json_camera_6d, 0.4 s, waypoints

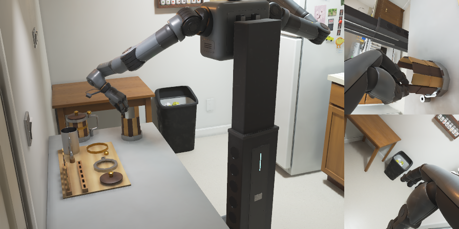R 538 -528 2165, 3 94 34, -49 -28 82, 96, tips 17 -13 122, 29 106 123, 6 107 125, -18 107 121. L -264 -19 1943, 29 73 62, -82 -14 55, 0, tips 17 -38 123, 24 -54 125, 6 -55 124, -13 -42 57. Base. Camera 1603, -3 -94 -34
{"right": {"position": [0.538, -0.528, 2.165], "rotation": [-0.871, 0.192, -0.453, -0.491, -0.284, 0.824], "gripper": 0.096, "thumb": [0.017, -0.013, 0.122], "index": [0.029, 0.106, 0.123], "middle": [0.006, 0.107, 0.125], "ring": [-0.018, 0.107, 0.121]}, "left": {"position": [-0.264, -0.019, 1.943], "rotation": [-0.489, 0.670, -0.558, -0.823, -0.143, 0.549], "gripper": 0.000, "thumb": [0.017, -0.038, 0.123], "index": [0.024, -0.054, 0.125], "middle": [0.006, -0.055, 0.124], "ring": [-0.013, -0.042, 0.057]}, "base": [0.000, 0.000, 0.000]}

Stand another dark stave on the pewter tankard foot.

{"right": {"position": [0.538, -0.528, 2.165], "rotation": [-0.871, 0.192, -0.453, -0.491, -0.284, 0.824], "gripper": 0.096, "thumb": [0.017, -0.013, 0.122], "index": [0.029, 0.106, 0.124], "middle": [0.006, 0.107, 0.125], "ring": [-0.018, 0.107, 0.121]}, "left": {"position": [-0.262, -0.010, 1.945], "rotation": [-0.489, 0.671, -0.558, -0.823, -0.142, 0.550], "gripper": 0.000, "thumb": [0.019, -0.054, 0.118], "index": [0.023, -0.045, 0.122], "middle": [0.006, -0.049, 0.121], "ring": [-0.013, -0.041, 0.057]}, "base": [0.000, 0.000, -0.001]}
